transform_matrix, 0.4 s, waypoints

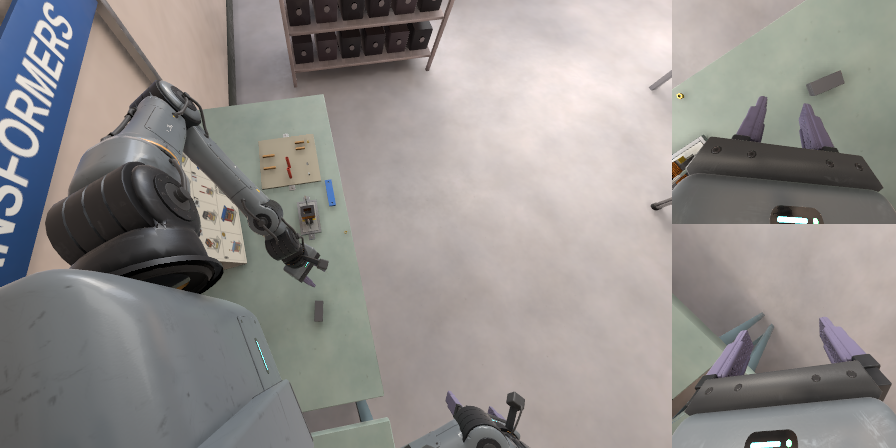R 398 -280 142, 18 14 -97, 68 -73 1, 94. L 198 208 108, 20 -35 -91, -87 -49 0, 47. Base. Head 62 69. Camera 186 50 923, 17 32 -93, 88 -47 0
right matrix: 0.709 0.682 0.176 0.398 0.667 -0.731 0.145 -0.280 0.228 0.015 -0.974 0.142; gripper: 0.094
left matrix: 0.448 -0.872 0.198 0.198 -0.798 -0.490 -0.352 0.208 0.404 0.000 -0.915 0.108; gripper: 0.047
base: 0.000 0.000 0.000
head: 1.084 1.200

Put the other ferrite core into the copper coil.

right matrix: 0.709 0.683 0.176 0.398 0.667 -0.731 0.145 -0.280 0.228 0.015 -0.974 0.142
left matrix: -0.078 -0.996 -0.036 0.173 -0.914 0.086 -0.397 0.149 0.398 0.002 -0.917 0.103
head: 1.082 1.199
